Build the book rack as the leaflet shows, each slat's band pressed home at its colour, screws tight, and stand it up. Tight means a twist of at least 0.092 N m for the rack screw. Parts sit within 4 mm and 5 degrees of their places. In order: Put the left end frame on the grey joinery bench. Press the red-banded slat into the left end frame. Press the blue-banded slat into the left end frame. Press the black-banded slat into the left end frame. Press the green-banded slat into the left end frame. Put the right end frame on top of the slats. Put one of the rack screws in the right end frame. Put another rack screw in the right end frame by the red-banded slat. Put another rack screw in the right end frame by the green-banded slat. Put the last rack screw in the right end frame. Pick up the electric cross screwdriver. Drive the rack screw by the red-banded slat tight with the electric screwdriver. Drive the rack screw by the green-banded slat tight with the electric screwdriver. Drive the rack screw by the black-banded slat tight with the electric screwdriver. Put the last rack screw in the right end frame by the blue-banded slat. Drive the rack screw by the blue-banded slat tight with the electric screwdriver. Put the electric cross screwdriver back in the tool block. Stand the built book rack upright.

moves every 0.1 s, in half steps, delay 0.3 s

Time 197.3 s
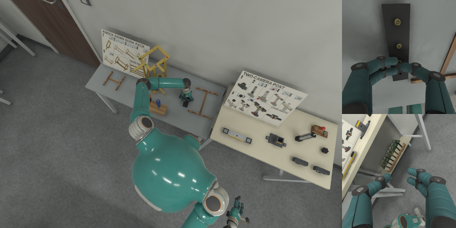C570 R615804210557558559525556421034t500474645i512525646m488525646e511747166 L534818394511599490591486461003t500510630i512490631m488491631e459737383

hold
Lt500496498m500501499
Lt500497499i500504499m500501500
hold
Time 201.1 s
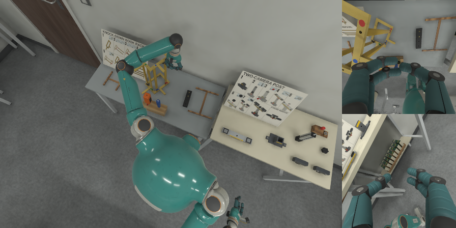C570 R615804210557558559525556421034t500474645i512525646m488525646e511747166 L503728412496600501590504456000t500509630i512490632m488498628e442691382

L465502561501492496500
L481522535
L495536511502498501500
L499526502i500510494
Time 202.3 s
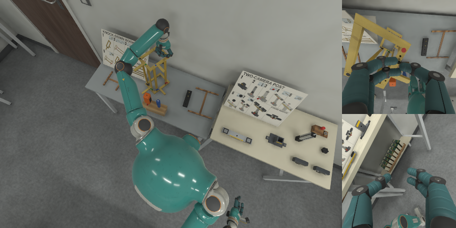C570 R615804210557558559525556421034t500474645i512525646m488525646e511747166 L491728432500600500592500461000t500509630i512490632m488498628e440692382

L501512498509500501500
L501514498507500500500
hold
hold
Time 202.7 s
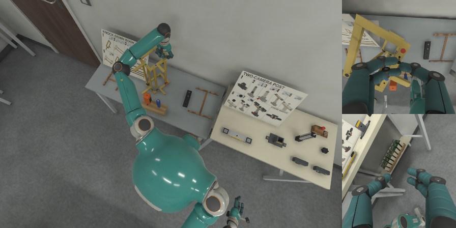C570 R615804210557558559525556421034t500474645i512525646m488525646e511747166 L491730431498600509592505461000t500509630i512490632m488498628e437692381

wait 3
L500502500
L502504501
hold
L500502500
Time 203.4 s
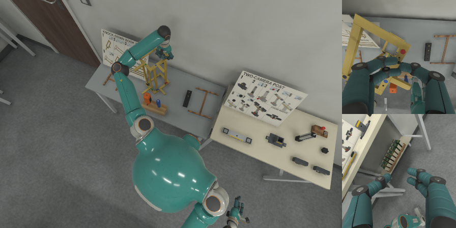C570 R615804210557558559525556421034t500474645i512525646m488525646e511747166 L491731431498599511592506461000t500509630i512490632m488498628e436692380

hold
L499504502
hold
L500504500
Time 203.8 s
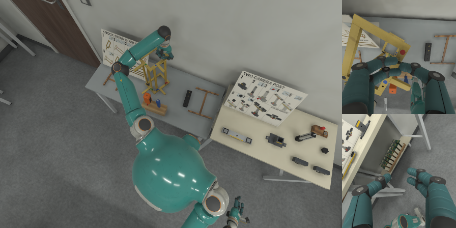C570 R615804210557558559525556421034t500474645i512525646m488525646e511747166 L492732431498599511592506461000t500509630i512490632m488498628e436692380

hold
hold
hold
L500502500
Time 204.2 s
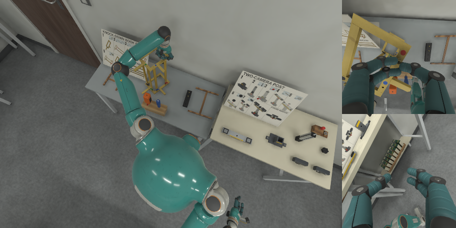C570 R615804210557558559525556421034t500474645i512525646m488525646e511747166 L491732431498599511592506461000t500509630i512490632m488498628e436693380

L500504500
L500504500
L500504500
hold
hold
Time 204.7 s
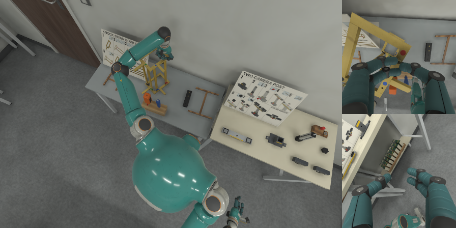C570 R615804210557558559525556421034t500474645i512525646m488525646e511747166 L491733431498599511592506461000t500509630i512490632m488498628e435693380

hold
Lt500497499i500505497
Lt500500501i500501500
Lt500502500i500498500m500498500
Lt500503500i500497500m500497500
Lt500505499i500495500m500494500
Lt500505499i500497499m500491501
Lt500503499m500492502
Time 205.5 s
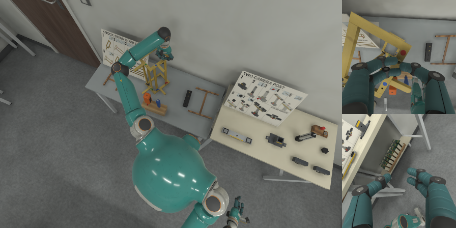C570 R615804210557558559525556421034t500474645i512525646m488525646e511747166 L491733431498599511592506461000t500510631i512489632m488497628e435693380

hold
hold
Lm500498501
hold
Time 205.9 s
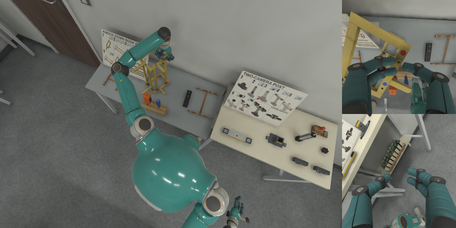C570 R615804210557558559525556421034t500474645i512525646m488525646e511747166 L491733431498599511592506461011t500515630i512486631m488488629e435693380

hold
L500480500
L501462498
L514460490502498497500
L529468479505496493500e504482498
L550494462505494489500e495494497
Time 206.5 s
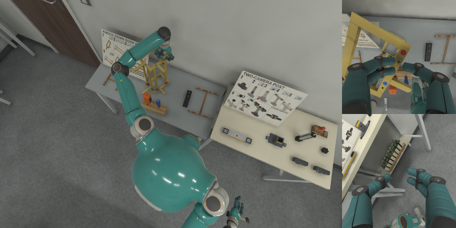C570 R615804210557558559525556421034t500474645i512525646m488525646e511747166 L491732431498599511592506461012t500515629i512486631m488486631e436693380

L566524446507494486500e494504498
L571544439509496487500
L567550437511500488500
L560570437507506493500
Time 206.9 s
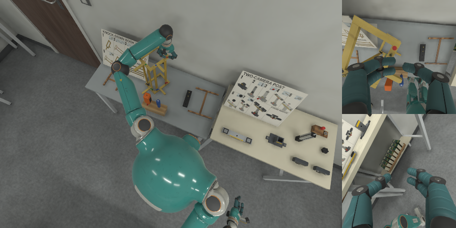C570 R615804210557558559525556421034t500474645i512525646m488525646e511747166 L498726426503599514593503464012t500515629i512486631m488486631e436690380

L554570440509508497500
L547578445509506501500
L540584452508502503500
L529592464507494507500
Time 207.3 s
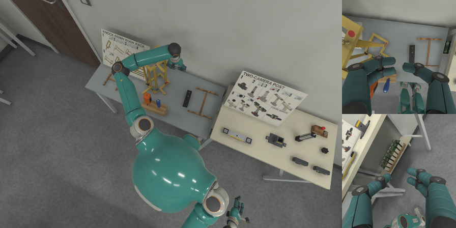C570 R615804210557558559525556421034t500474645i512525646m488525646e511747166 L513737413511597522593498464012t500515629i512486631m488486631e436693381

L521598476506486512500e550542520
L518592488502482511500
L517580497497482508500
L523574499492486502500e534580504
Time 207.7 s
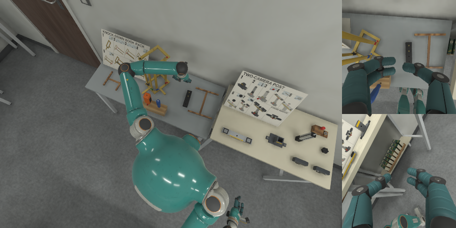C570 R615804210557558559525556421034t500474645i512525646m488525646e511747166 L522756403507596528593504463012t500515629i512486631m488486631e443702384

L543574493483492493500e533592498
L557572491476498489500
L564566491474506485500
L551572496474508489500
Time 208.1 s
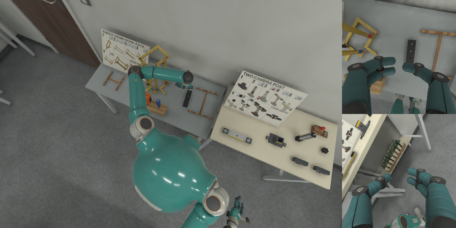C570 R615804210557558559525556421034t500474645i512525646m488525646e511747166 L527775401498596526596508475012t500515629i512486631m488486631e453714387

L525584510477506501500
L502588518485504511500
L490578518492502512500
L488564514499502509500
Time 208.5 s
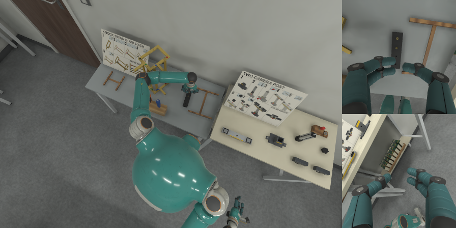C570 R615804210557558559525556421034t500474645i512525646m488525646e511747166 L539791399507600507596495473012t500515629i512486631m488486631e461728386

L490554508
L498540503500500500500
L500518500
hold
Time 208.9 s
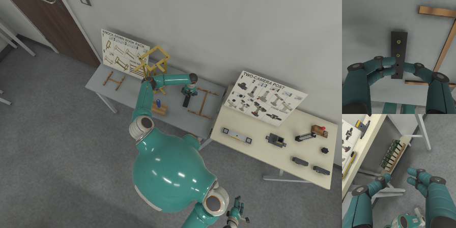C570 R615804210557558559525556421034t500474645i512525646m488525646e511747166 L538809403499600499596501471012t500515629i512486631m488486631e468736384

L500500500
hold
hold
hold
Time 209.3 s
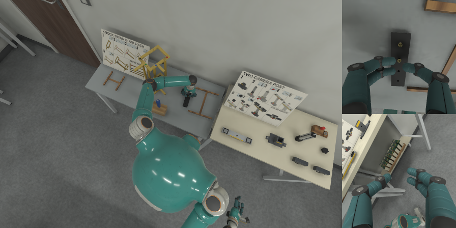C570 R615804210557558559525556421034t500474645i512525646m488525646e511747166 L538814403499600498596501471012t500515629i512486631m488486631e469739383

L499506497
L497514493e503500499
L499516494e504502501
L501512498
hold
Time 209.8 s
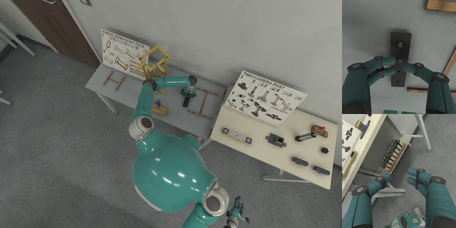C570 R615804210557558559525556421034t500474645i512525646m488525646e511747166 L537815402499600499596501471012t500515629i512486631m488486631e469739383

hold
hold
hold
hold
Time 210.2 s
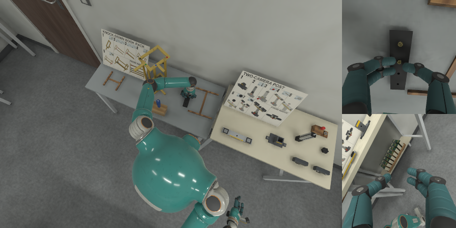C570 R615804210557558559525556421034t500474645i512525646m488525646e511747166 L537818402499600499596501471012t500515629i512486631m488486631e469739382

L500502500
hold
L498502499
hold
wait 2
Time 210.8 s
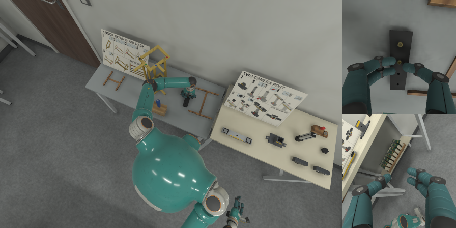C570 R615804210557558559525556421034t500474645i512525646m488525646e511747166 L537818402499600499596501471012t500515629i512486631m488486631e469740382

Lt500495500i500505500m500505500
hold
Lt500495500i500505500m500505500
Lt500496500i500505500m500505500
Lt500497500i500505500m500505500
Lt500500499i500501499m500500499
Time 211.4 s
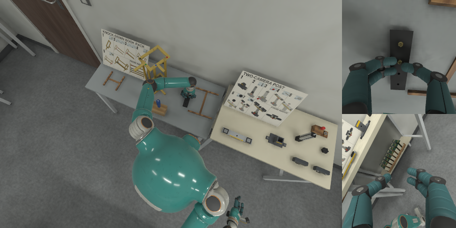C570 R615804210557558559525556421034t500474645i512525646m488525646e511747166 L537818402499600499596501471006t500512629i512489631m488489631e469740382

Lt500499498i500502498m500500499
Lt500498497m500500499
Lt500496498i500503498m500502499
Li500503499
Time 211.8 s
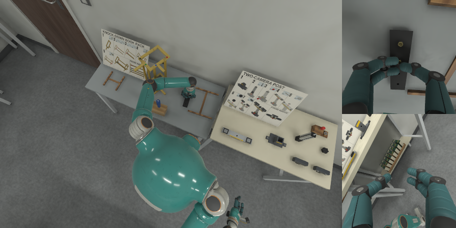C570 R615804210557558559525556421034t500474645i512525646m488525646e511747166 L537818402499600499596501471001t500510630i512491632m488494630e469739382

hold
hold
Li500504499m500501500
Lt500494496i500506497m500503499
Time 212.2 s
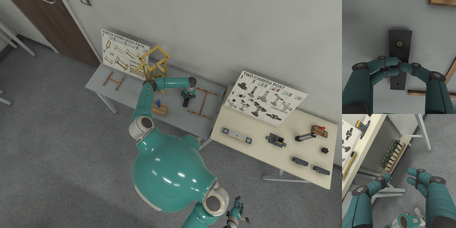C570 R615804210557558559525556421034t500474645i512525646m488525646e511747166 L537818402499600499596501471000t500510629i512491630m488494629e469740382

L502498501
L502496501t500493496
L500496500i500506498
L500496500m500501500
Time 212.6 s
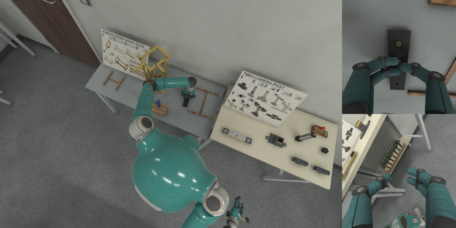C570 R615804210557558559525556421034t500474645i512525646m488525646e511747166 L537818402499600499596501471000t500509630i512492630m488496629e469740382

hold
L500498500
hold
hold
